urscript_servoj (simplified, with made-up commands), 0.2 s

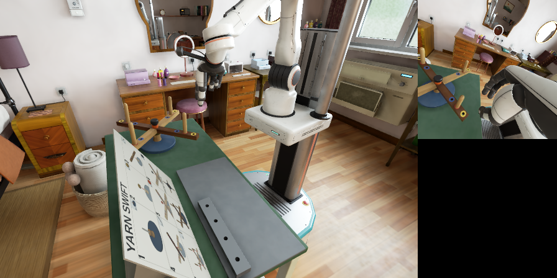R joints -9 3 117 -68 104 112, 460 -89 268, 9 -14 -99, -53 -85 7, 34, tips 21 39 176, 34 94 178, 9 94 178, -14 57 93, -31 56 82. Torso joints 539. Base. Camera 882 619 577, -47 -71 -53, -84 55 0
servoj([-0.1649, 0.0516, 2.0349, -1.1835, 1.8135, 1.9587])
rq_move(192)
set_thumb([0.021, 0.039, 0.176])
set_index([0.034, 0.094, 0.178])
set_middle([0.009, 0.094, 0.178])
set_ring([-0.014, 0.057, 0.093])
set_little([-0.031, 0.056, 0.082])
set_torso([0.539])
set_base([0.000, 0.000, 0.0000])

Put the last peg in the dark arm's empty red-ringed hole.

servoj([-0.1880, 0.0284, 2.0565, -1.1799, 1.8390, 1.9579])
set_ring([-0.014, 0.057, 0.094])
set_little([-0.030, 0.056, 0.084])
set_base([0.000, 0.000, 0.0001])
